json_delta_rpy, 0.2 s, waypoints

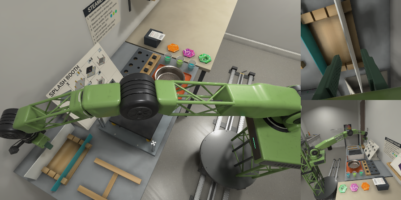R 1153 261 119, 0 0 -100, 95 -30 0, 40. Base. Camera 646 458 938, 5 -53 -84, -99 -12 2

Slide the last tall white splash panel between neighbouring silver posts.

{"arm": {"position": {"x": 0.7, "y": 0.1, "z": -39.5}, "grip": 0.17}, "base": {"forward": 0.2, "left": 0.3, "turn_left": 0.0}}
